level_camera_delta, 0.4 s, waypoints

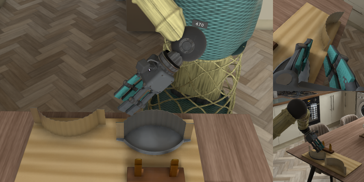R -19 577 564, -67 73 -16, -25 -2 97, 39. Camera 710, 1 69 72, 100 -2 0

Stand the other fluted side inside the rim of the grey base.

R366512482497481498500
